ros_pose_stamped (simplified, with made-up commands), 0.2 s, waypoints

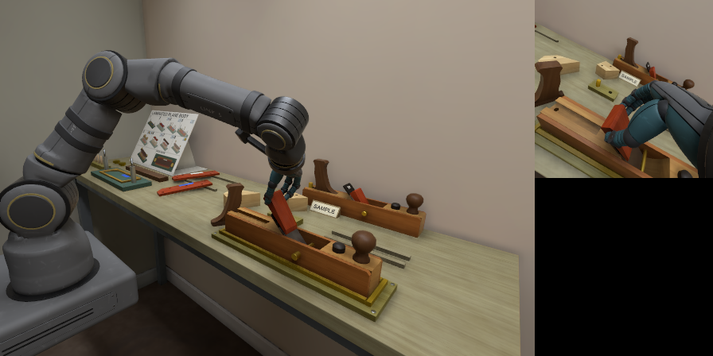R 409 -278 135, 0 42 -91, 100 0 0, 38, tips 12 12 104, 17 62 105, 3 62 105. Base. Camera -36 -632 335, 73 63 -27, 66 -75 3
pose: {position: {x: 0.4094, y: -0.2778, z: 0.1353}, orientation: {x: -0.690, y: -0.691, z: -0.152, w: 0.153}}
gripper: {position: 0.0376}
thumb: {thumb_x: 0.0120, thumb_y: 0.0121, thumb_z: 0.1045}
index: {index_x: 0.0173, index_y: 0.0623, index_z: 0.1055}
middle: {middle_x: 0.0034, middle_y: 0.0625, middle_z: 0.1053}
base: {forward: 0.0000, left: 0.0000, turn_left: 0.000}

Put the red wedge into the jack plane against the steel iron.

pose: {position: {x: 0.4101, y: -0.3072, z: 0.1030}, orientation: {x: -0.694, y: -0.687, z: -0.153, w: 0.153}}
gripper: {position: 0.0238}
thumb: {thumb_x: 0.0137, thumb_y: 0.0310, thumb_z: 0.1006}
index: {index_x: 0.0170, index_y: 0.0507, index_z: 0.1033}
middle: {middle_x: 0.0036, middle_y: 0.0549, middle_z: 0.1033}
base: {forward: 0.0000, left: 0.0005, turn_left: 0.000}
